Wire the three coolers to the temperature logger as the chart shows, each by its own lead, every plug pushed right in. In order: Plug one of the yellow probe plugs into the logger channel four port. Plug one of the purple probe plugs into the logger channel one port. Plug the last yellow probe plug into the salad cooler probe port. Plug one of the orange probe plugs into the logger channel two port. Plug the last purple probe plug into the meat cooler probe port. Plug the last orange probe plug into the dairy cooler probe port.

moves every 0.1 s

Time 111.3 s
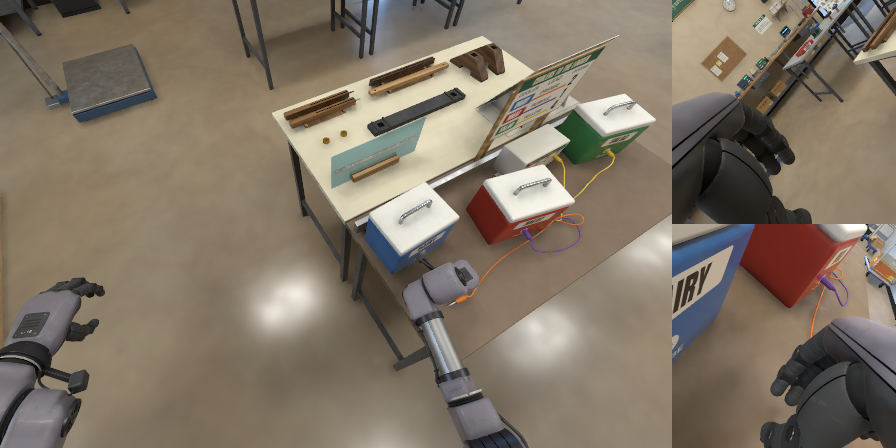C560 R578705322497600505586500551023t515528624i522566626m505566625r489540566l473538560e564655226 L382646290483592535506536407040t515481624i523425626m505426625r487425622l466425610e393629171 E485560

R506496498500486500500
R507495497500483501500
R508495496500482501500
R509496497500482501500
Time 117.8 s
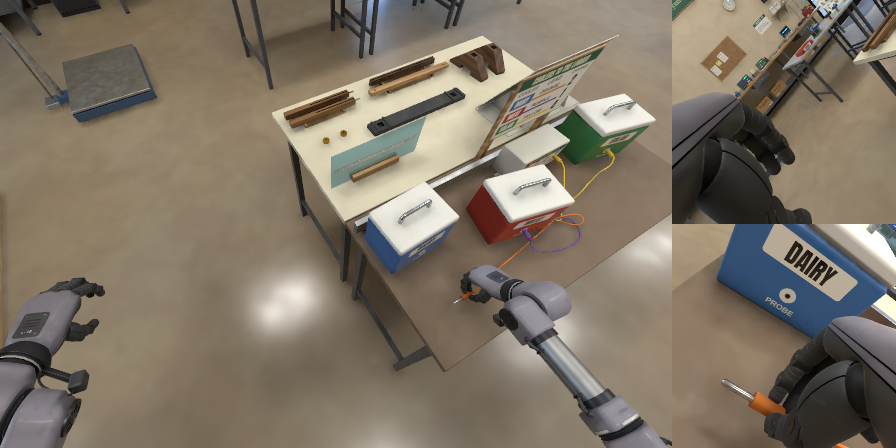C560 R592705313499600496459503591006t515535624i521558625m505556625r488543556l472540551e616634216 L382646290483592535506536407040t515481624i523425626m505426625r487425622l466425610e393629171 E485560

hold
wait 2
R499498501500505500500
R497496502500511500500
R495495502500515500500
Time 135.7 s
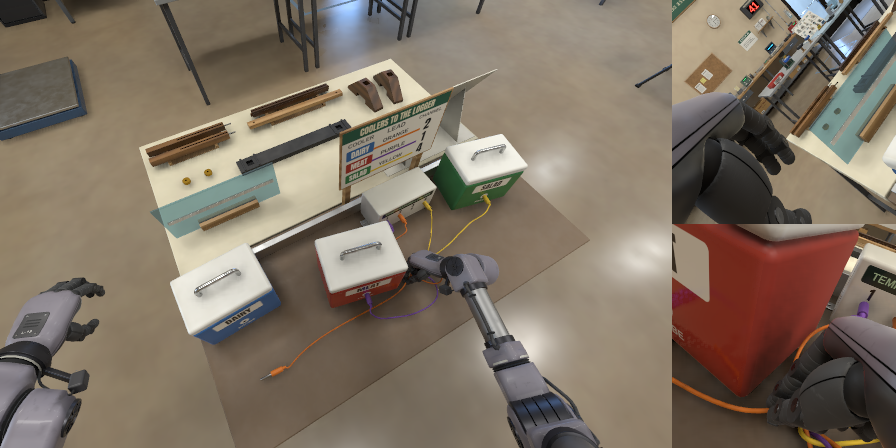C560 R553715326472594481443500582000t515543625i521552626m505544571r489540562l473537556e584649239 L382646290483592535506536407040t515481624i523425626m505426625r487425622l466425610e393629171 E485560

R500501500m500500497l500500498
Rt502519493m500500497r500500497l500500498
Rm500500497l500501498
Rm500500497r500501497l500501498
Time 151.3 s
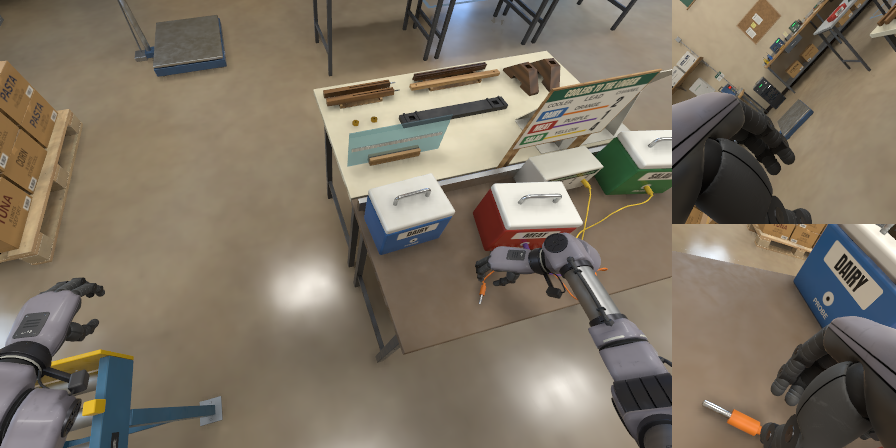C560 R609706323497599490412502548024t515527624i522566625m505566625r489540566l473538559e615629246 L382646290483592535506536407040t515481624i523425626m505426625r487425622l466425610e393629172 E485560

hold
hold
R500500500
R500501500
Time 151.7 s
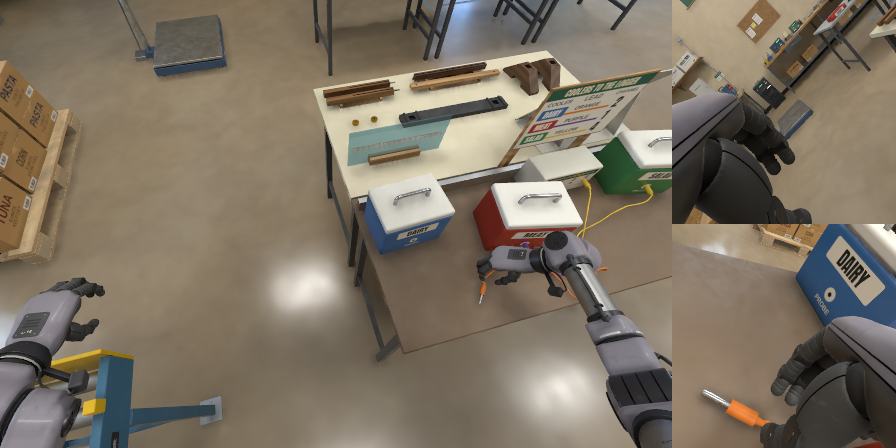C560 R610707323499600491412503548024t515527624i522566625m505566625r489540566l473538559e615629247 L382646290483592535506536407040t515481624i523425626m505426625r487425622l466425610e393629172 E485560

R498508496501498499500
R497516492502496499500
R497518492502496499500
R498515495502497499500
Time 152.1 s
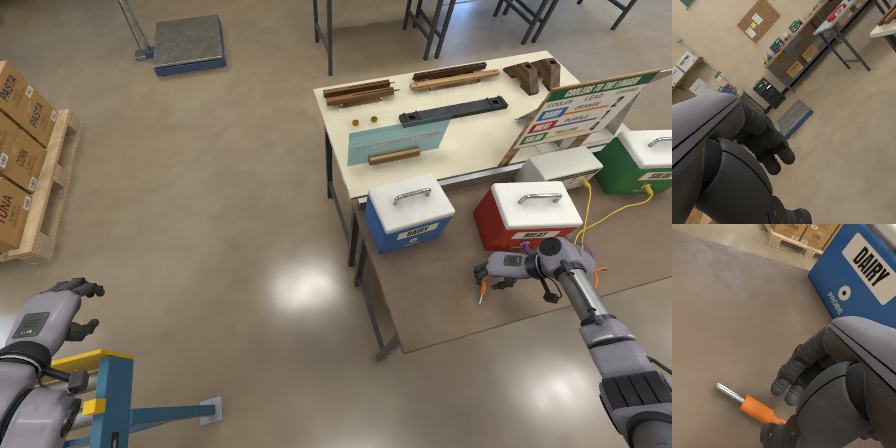C560 R609712321500600493410503544024t515527624i522566625m505566625r489540566l473538559e613631246 L382646290483592535506536407040t515481624i523425626m505426625r487425622l466425610e393629172 E485560

R499512498
R500510499t500502500i500498500m500498500
R500506500t500505500i500495500m500495500
R500503500t500505500m500495500
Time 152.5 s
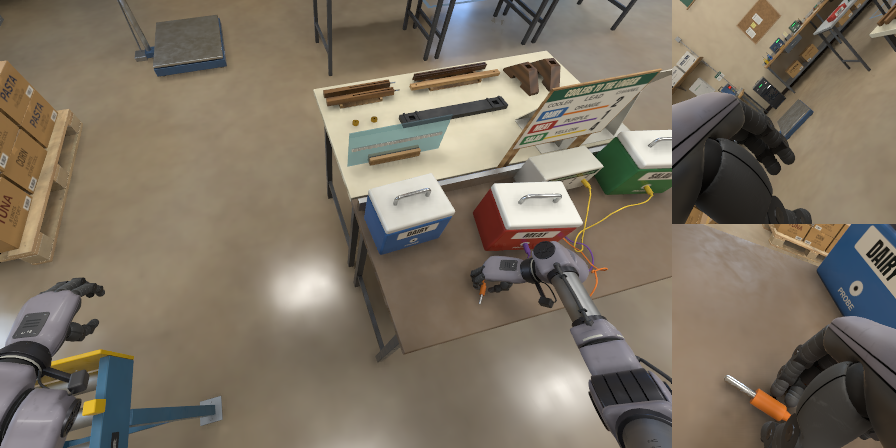C560 R609716321501600494410503543020t515529624i522564625m505564625r489540566l473538559e611633247 L382646290483592535506536407040t515481624i523425626m505426625r487425622l466425610e393629171 E485560

Rt500504500i500495500m500496500
Rt500504500i500495500m500496500
Rt500504500i499495500m500496501
R501502498t500504500i499494500m500496501
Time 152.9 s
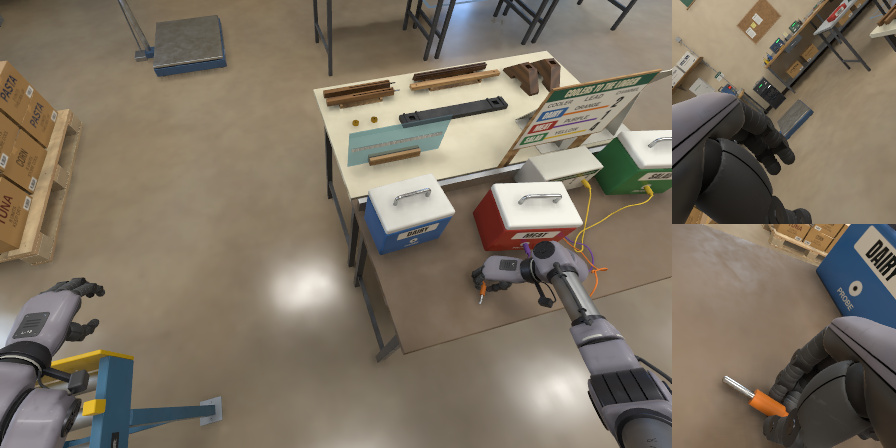C560 R609716321501600494410503543011t515533624i522560626m505559625r489540566l473538559e611633247 L382646290483592535506536407040t515481624i523425626m505426625r487425622l466425610e393629171 E485560

R501503498t500499500i500499499m500495500
Rt500502500i500497499m500499500
Rt501508498i499494498m500497499
R501503498t501515496i499491498m500496498r500500498l500500497
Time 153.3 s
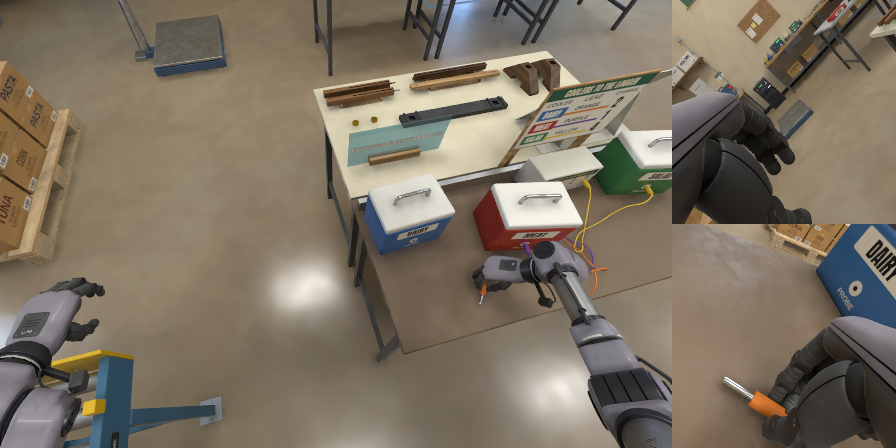C560 R609716321501600494410503543009t515533625i521558626m505556625r489540566l473538559e610633247 L382646290483592535506536407040t515481624i523425626m505426625r487425622l466425610e393629171 E485560

Rt502518494i499490497m500494497r500500497
Rr500500497
R501501498r500500497l500500498
R501497498m500494497r500500497l500500498
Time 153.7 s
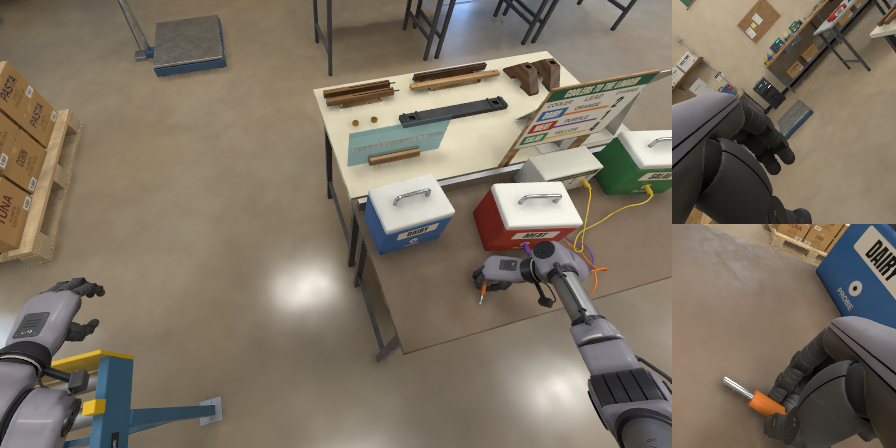C560 R609716321501600494410503543007t515534625i521558626m505556625r489540562l473538556e611633247 L382646290483592535506536407040t515481624i523425626m505426625r487425622l466425610e393629171 E485560

R501488499r500500497l500500498
R500479501r500501497l500501498
R500476501
R500479500r500501498l500501498
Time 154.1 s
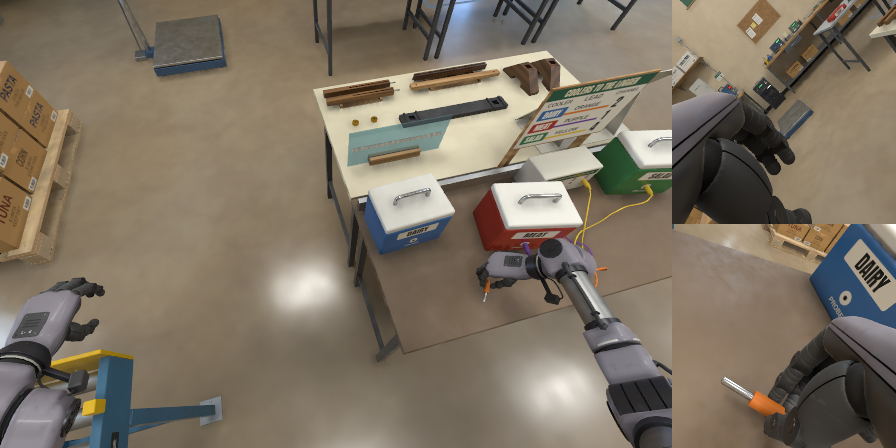C560 R609709321501600494410504543007t515534625i521558626m505555625r488541558l473539553e616630243 L382646290483592535506536407040t515481624i523425626m505426625r487425622l466425610e393629171 E485560

R500488500
hold
Rr500501499l500501499
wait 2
Rr500501499
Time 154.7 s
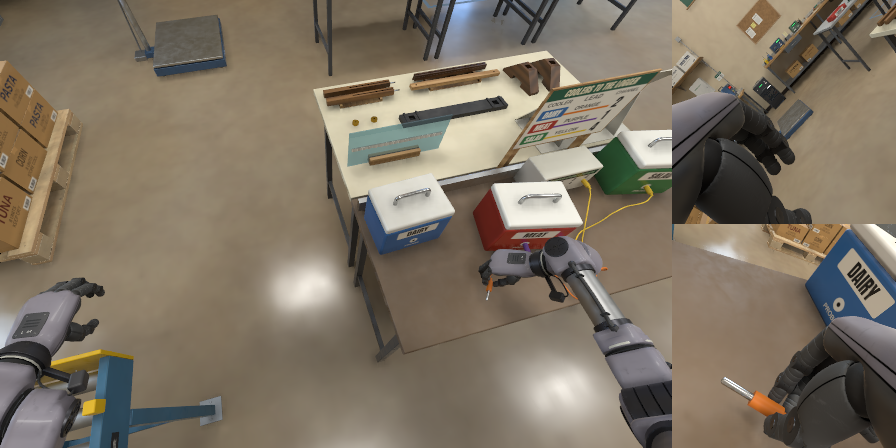C560 R609706321501600494410504543007t515534625i521558626m505555625r488542556l472540551e618628242 L382646290483592535506536407040t515481624i523425626m505426625r487425622l466425610e393629172 E485560

hold
R501500500
hold
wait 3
R497498501500505500500
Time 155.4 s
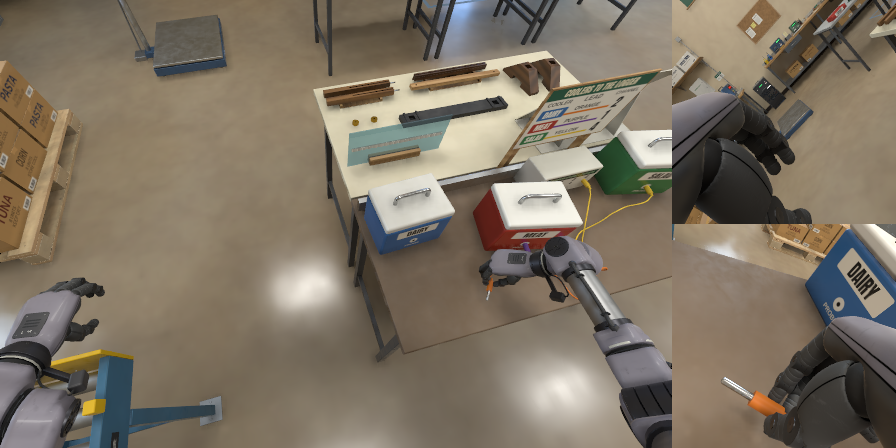C560 R609706321501600494410504543007t515534625i521558626m505555625r488543556l472540551e618628242 L382646290483592535506536407040t515481624i523425626m505426625r487425622l466425610e393629172 E485560

R494495502500510500500
R493494501500514500500
R491493501500517500500
R490493501500519501500
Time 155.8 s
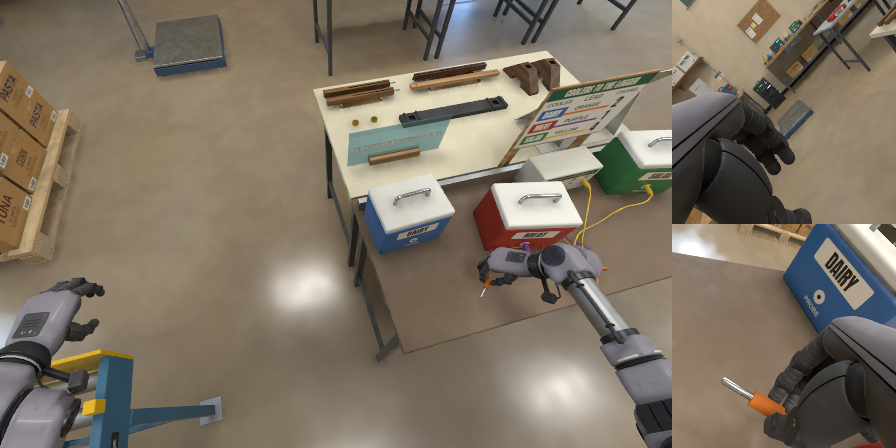C560 R606703321500600493420504560007t515534625i521558626m505555625r488543556l472540551e621627237 L382646290483592535506536407040t515481624i523425626m505426625r487425622l466425610e393629171 E485560

R490493502501518501500
R489494502501518500500
R489494501500518500500
R488495501500519501500
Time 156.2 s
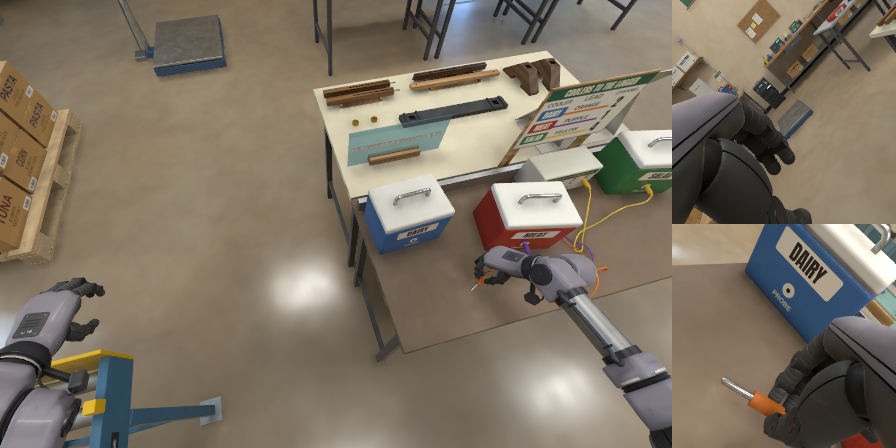C560 R602700322498600494437503578007t515534625i521558626m505555625r488543556l472540551e622627230 L382646290483592535506536407040t515481624i523425626m505426625r487425622l466425610e393629171 E485560

R488495502501519501500
R488496501501519500500
R488496501500518500500
R488497501500518500500
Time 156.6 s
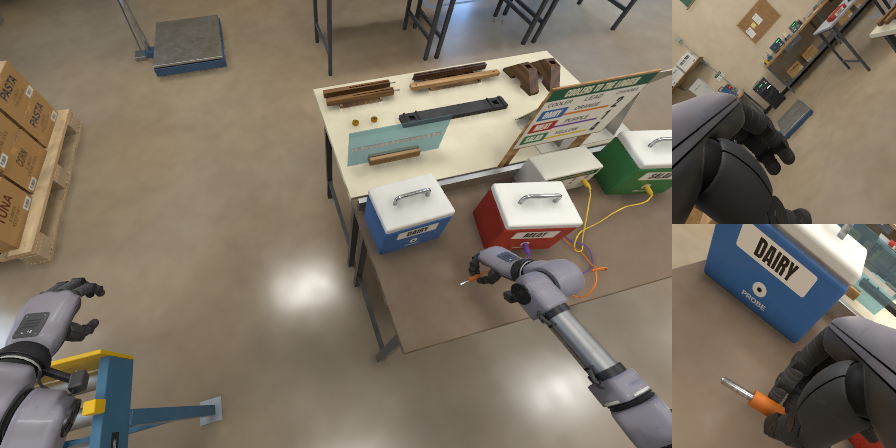C560 R596698323495600496465503594007t515534625i521558626m505555625r488543556l472540551e619631224 L382646290483592535506536407040t515481624i523425626m505426625r487425622l466425610e393629172 E485560

R488497502500518500500
R487498502500519500500
R487498502501519500500
R487499501501519500500
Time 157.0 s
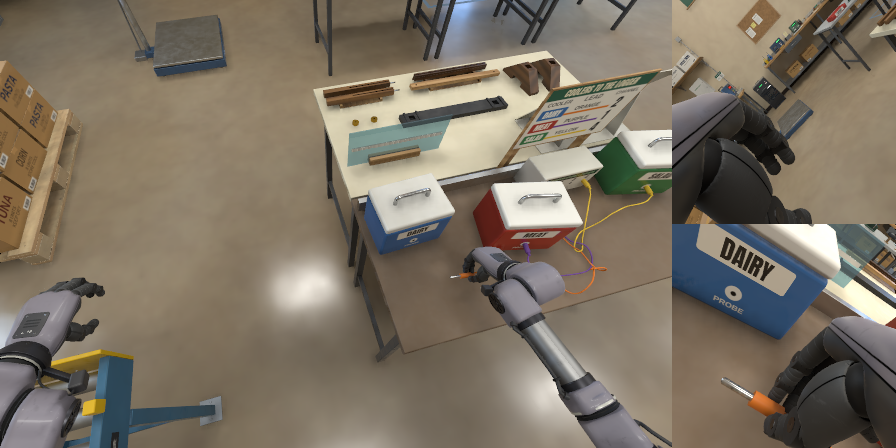C560 R591697324494600498492502600007t515534625i521558626m505555625r488543556l472540551e609639221 L382646290483592535506536407040t515481624i523425626m505426625r487425622l466425610e393629171 E485560

R487499501500518500500
R487500502500518500500
R487500503500518500500
R487501502500518500500
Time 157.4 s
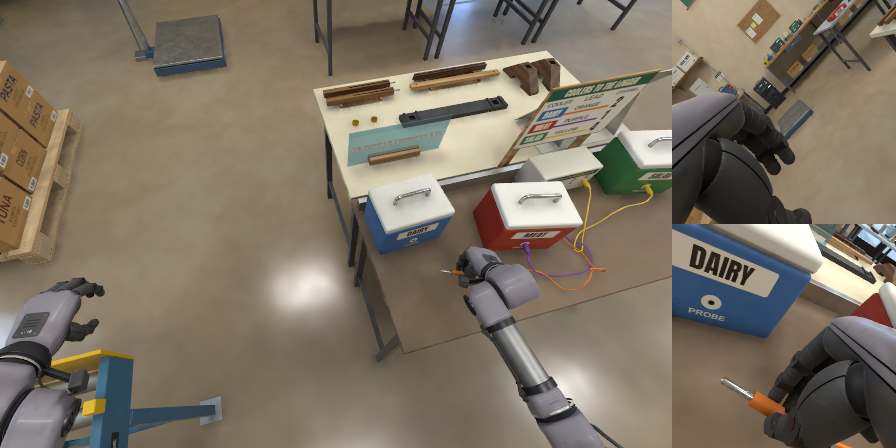C560 R586697325493600499517502599007t515534625i521558626m505555625r488543556l472540551e596647220 L382646290483592535506536407040t515481624i523425626m505426625r487425622l466425610e393629172 E485560

R487502502500518499500
R488503502500518499500
R487503503501518500500
R488503503501518500500
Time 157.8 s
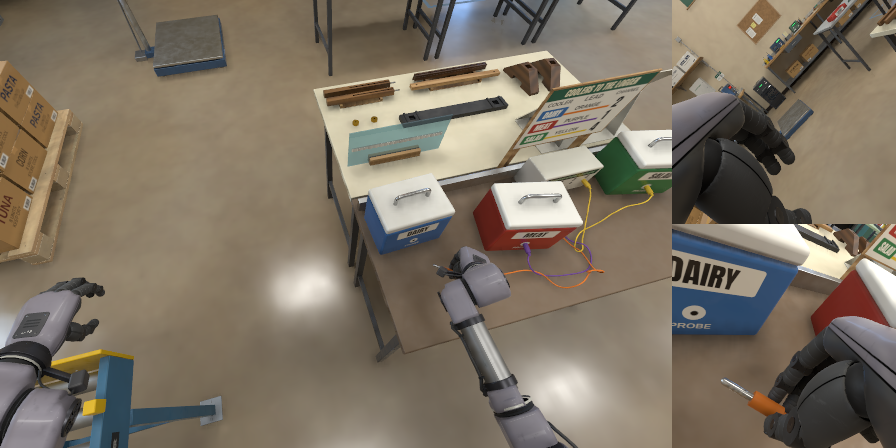C560 R581697326494600502544501590007t515534625i521558626m505555625r488543556l472540551e581652222 L382646290483592535506536407040t515481624i523425626m505426625r487425622l466425610e393629172 E485560

R488504503500518500500
R488505504500519500500
R488505504500519499500
R489505504500518499500
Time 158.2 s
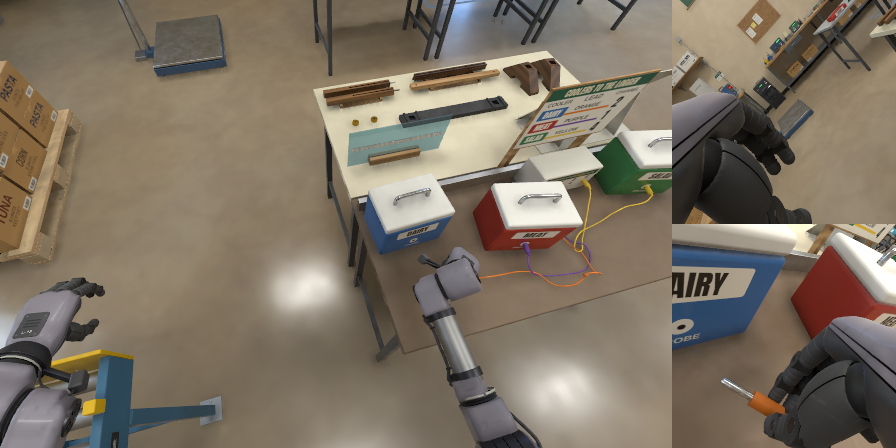C560 R575699328495600504570501571007t515535625i521558626m505555625r488543556l472540551e567654226 L382646290483592535506536407040t515481624i523425626m505426625r487425622l466425610e393629172 E485560

R489506504500518500500
R490507505500518500500
R490507505500518499500
R491507505500518499500
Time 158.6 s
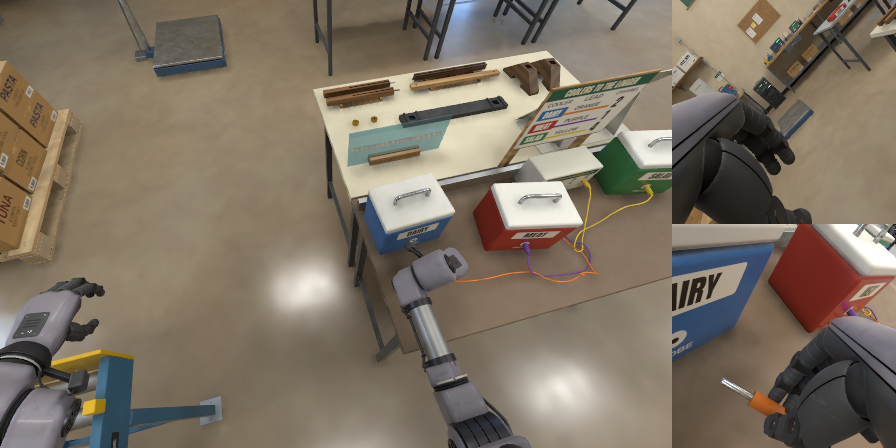C560 R570702330496600506587500550007t515535625i521558626m505555625r488543556l472540551e557654233 L382646290483592535506536407040t515481624i523425626m505426625r487425622l466425610e393629171 E485560

R491507504500518500500
R492506504500515500500
R494505503500511500500
R497503502500506500500
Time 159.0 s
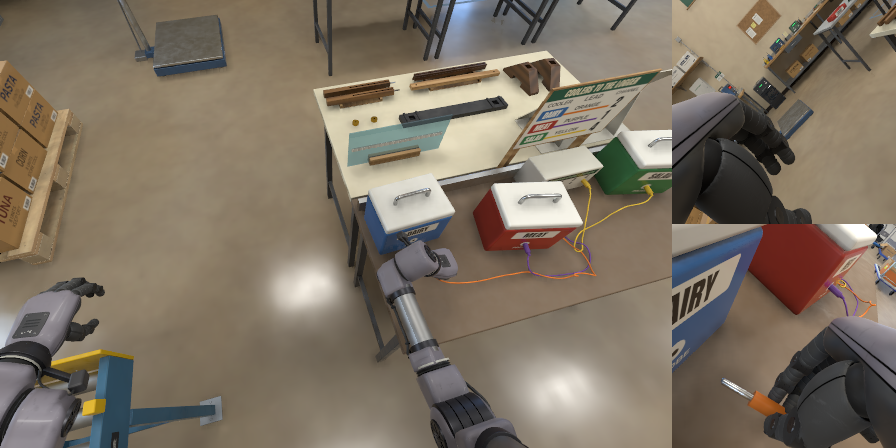C560 R567705332498600507596500529007t515535625i521558626m505555625r488543556l472540551e552652240 L382646290483592535506536407040t515481624i523425626m505426625r487425622l466425610e393629171 E485560

hold
hold
hold
hold
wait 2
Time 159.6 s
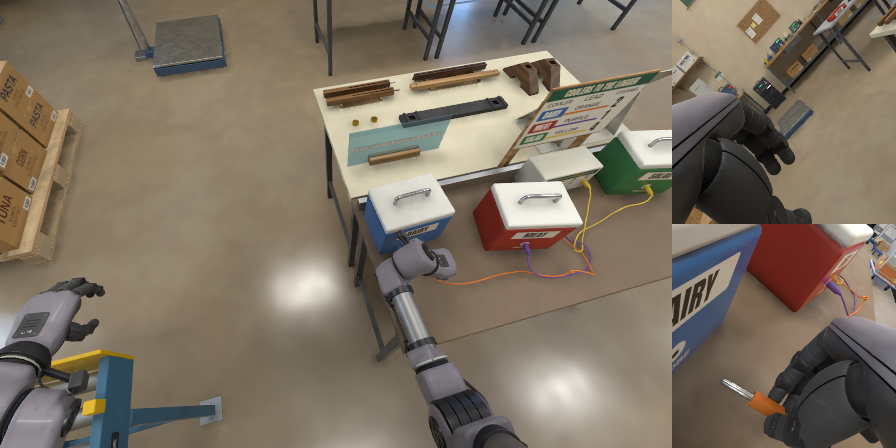C560 R567705332498600507596500527007t515535625i521558626m505555625r488543556l472540551e551652240 L382646290483592535506536407040t515481624i523425626m505426625r487425622l466425610e393629171 E485560

R497500508
R495500517
R493500522
R493500521
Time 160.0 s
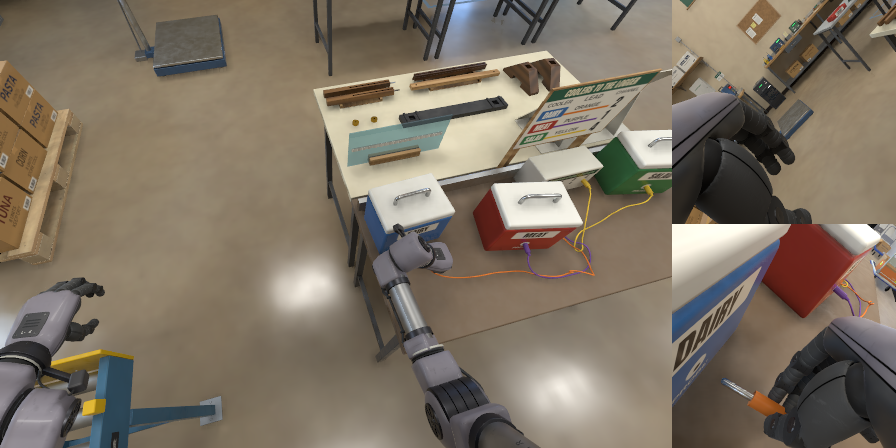C560 R566705337498600507596500527007t515535625i521558626m505555625r488543556l472540551e550650246 L382646290483592535506536407040t515481624i523425626m505426625r487425622l466425610e393629171 E485560

R494500517
R495500514
R497500508
hold
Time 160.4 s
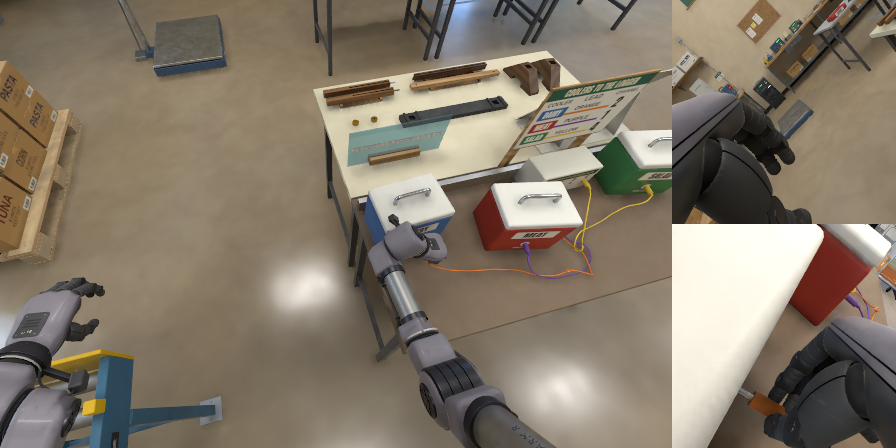C560 R563705344498600507596500527007t515535625i521558626m505555625r488543556l472540551e548647253 L382646290483592535506536407040t515481624i523425626m505426625r487425622l466425610e393629171 E485560

hold
hold
hold
hold
Rt503526489i499485494m500489494r500500501
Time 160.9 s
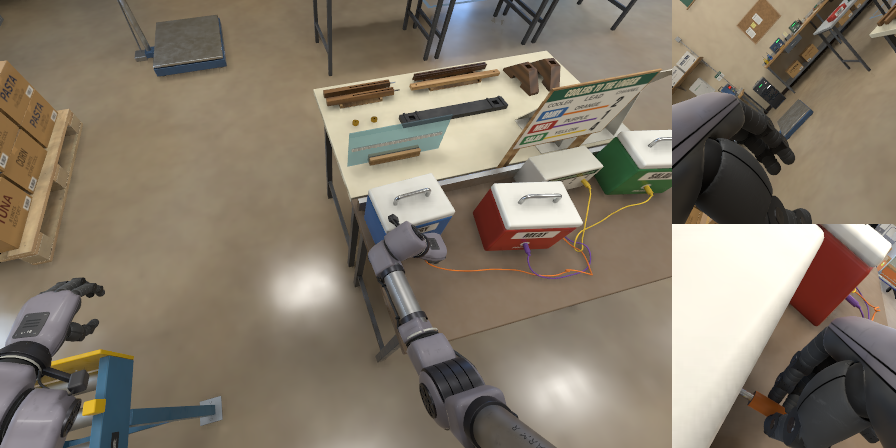C560 R563705344498600507596500527007t515535625i521558626m505555625r488543556l472540551e548647253 L382646290483592535506536407040t515481624i523425626m505426625r487425622l466425610e393629171 E485560

R500500502t505538480i498478490m500483490
R498499504t506541478i498477489m500482489
R495497507
R493496510i498476489m500481489r500500499
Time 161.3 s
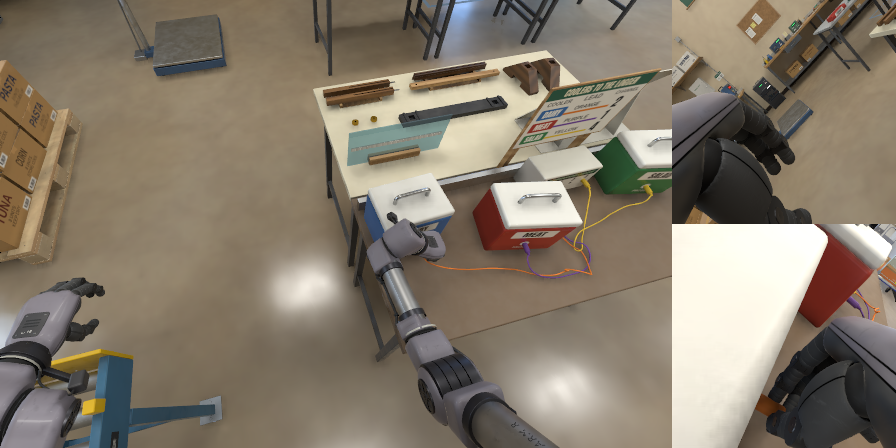C560 R562705345498600506596500527005t514537624i521558626m505555625r488543556l472540551e547647255 L382646290483592535506536407040t515481624i523425626m505426625r487425622l466425610e393629172 E485560

R492496514t507540478
R492496517
R492496518
R492496517
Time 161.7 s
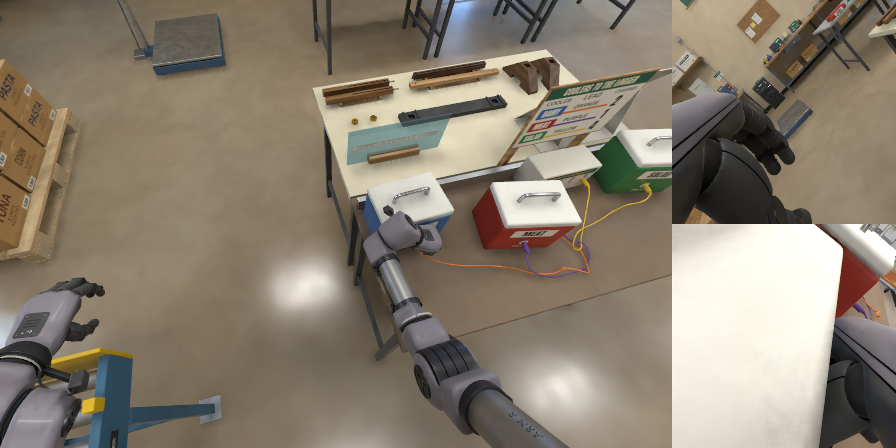C560 R561705350499600506596500527004t513537624i521558626m505556625r488543556l472540551e546644260 L383646290483592534506536407040t515481624i523425626m505426625r487425622l466425610e393629172 E485560

hold
R495496508
hold
R495496507t507538480i498476490m500480489
R498498503t506528487i499482493m500487493r500499502l500499501
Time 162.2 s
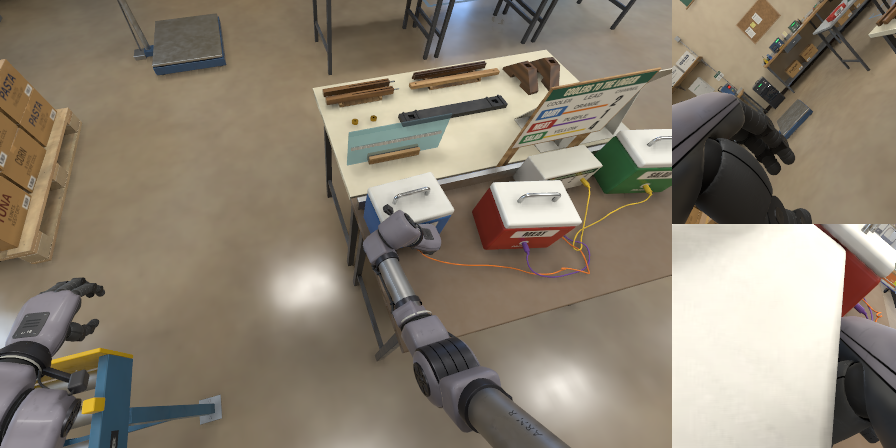C560 R561705350499600506596500527004t513538624i521558626m505556625r488543556l472540551e545643261 L383646290483592534506536407040t515481624i523425626m505426625r487425622l466425610e393629172 E485560

R501500499t503507497i500497498m500500498r500499505l500498505
R501500499t502492501i501509500m500509500r500498509l501498506
R501498499t501490500i501509499m500511500r500498508l500498506
R503488494t501489501i501507499m500510501r500499505l500500504
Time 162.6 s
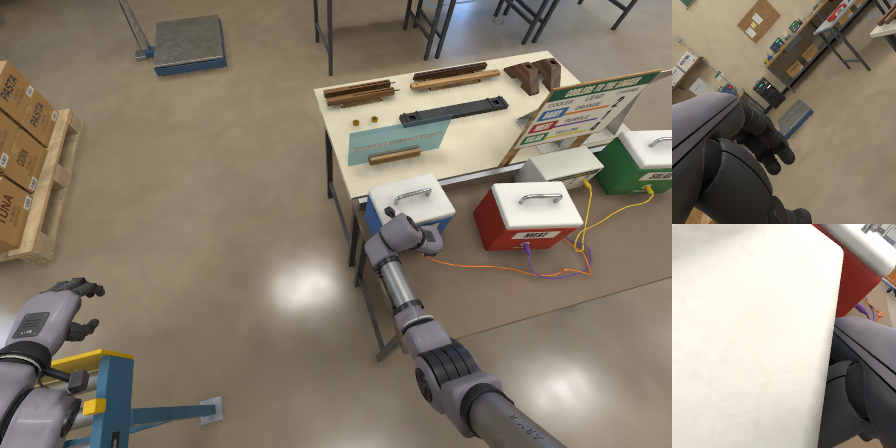C560 R561705349498600507596500527017t515532624i522565626m505563625r489540564l473537558e546645258 L382646290483592535506536407040t515481624i523425626m505426625r487425622l466425610e393629171 E485560

R505478486t500494500i500502499m500504500
R507473476t500499500m500500501
R510471468i500499500m500499500
R510479468m500499500
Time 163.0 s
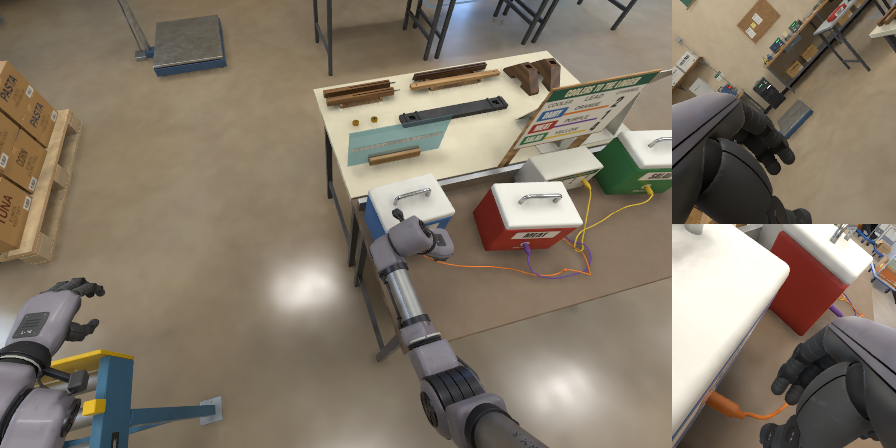C560 R564693340498600507596500527025t515527624i522567625m505567626r489540566l473538560e549650248 L382646290483592535506536407040t515481624i523425626m505426625r487425622l466425610e393629171 E485560

R509488474
R505495485
hold
hold
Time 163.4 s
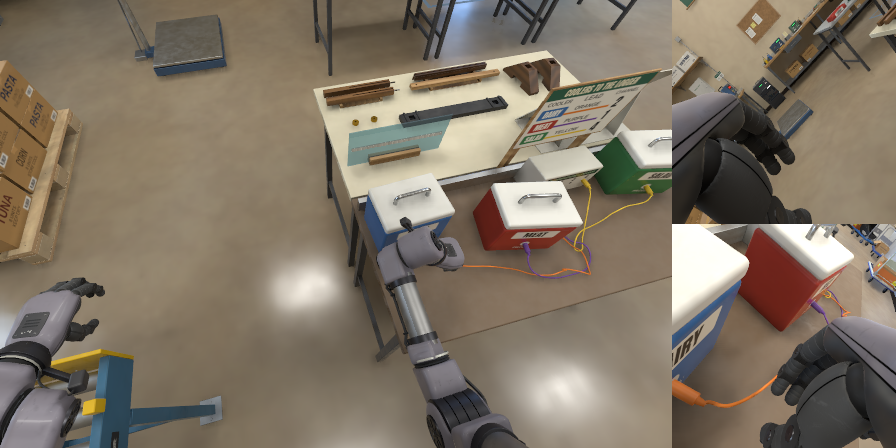C560 R566690332498600507596500527025t515527624i522567625m505567625r489540566l473538560e550652241 L382646290483592535506536407040t515481624i523425626m505426625r487425622l466425610e393629172 E485560

hold
R502492492t500498500i500502500m500502500
R505482483t500495500i501506500m500505500
R507475475t500491500i501509500m500509500
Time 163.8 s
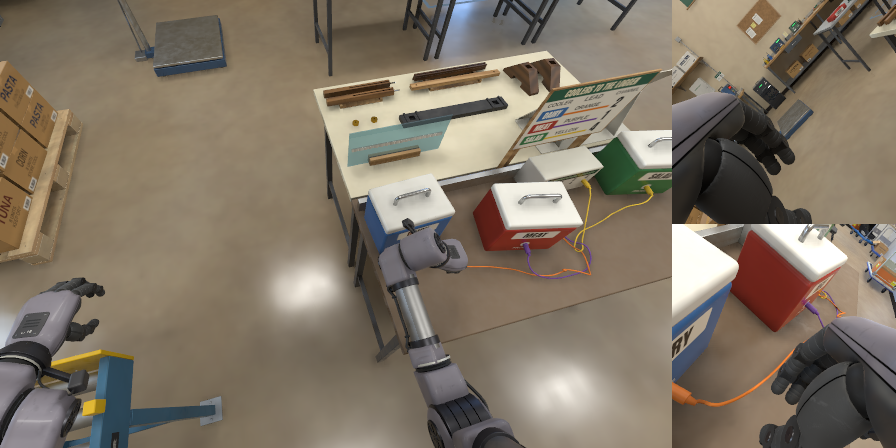C560 R567686329498600507596500527029t515525624i522569625m505569625r489540566l473538560e551653238 L382646290483592535506536407040t515481624i523425626m505426625r487425622l466425610e393629171 E485560

R508470470t500490500i501510500m500510500
R508467468t500492500
R508469470m500504500
R507475476
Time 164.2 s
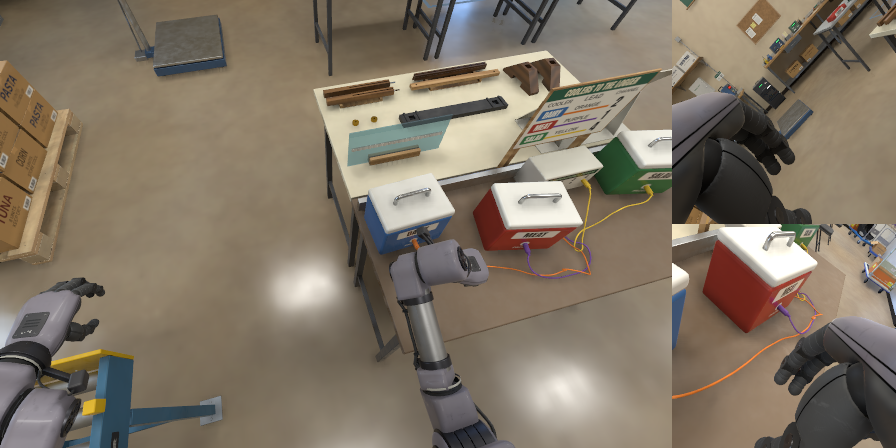C560 R571673316498600507596500527049t515515624i523579625m505579626r489540566l473538560e552654229 L382646290483592535506536407040t515481624i523425626m505426625r487425622l466425610e393629172 E485560

R505481482
R502491490
R501497497
hold
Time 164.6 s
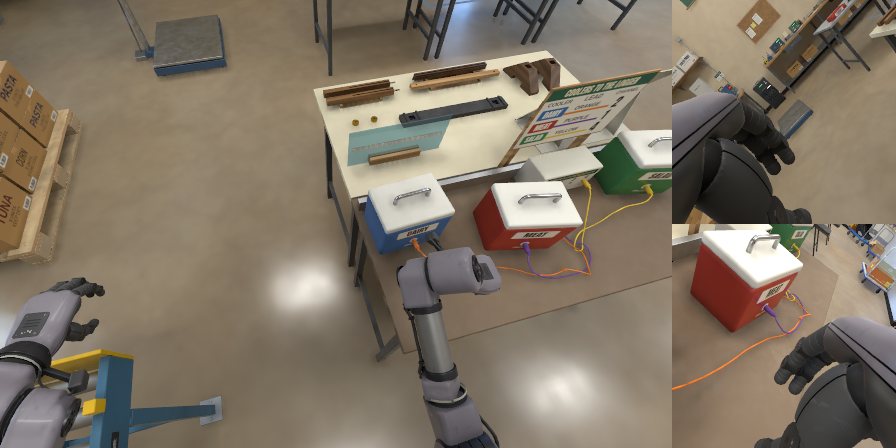C560 R572667310498600507596500527050t515514624i523579625m505579626r489540566l473538560e552654227 L382646290483592535506536407040t515481624i523425626m505426625r487425622l466425610e393629171 E485560

R500500501
hold
hold
hold
R499500500
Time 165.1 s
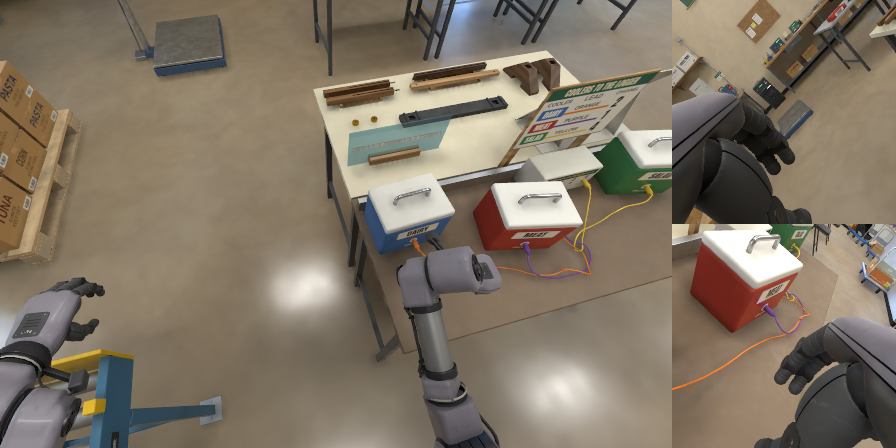C560 R572668311498600507596500527050t515514624i523579625m505579626r489540566l473538560e552654227 L382646290483592535506536407040t515481624i523425626m505426625r487425622l466425610e393629171 E485560

hold
hold
hold
hold
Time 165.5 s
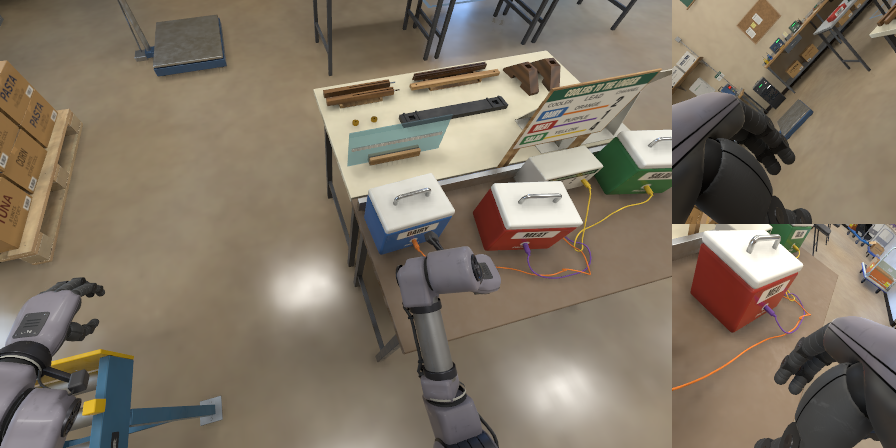C560 R572668311498600507596500527050t515514624i523579625m505579626r489540566l473538560e552654227 L382646290483592535506536407040t515481624i523425626m505426625r487425622l466425610e393629171 E485560

hold
hold
hold
hold
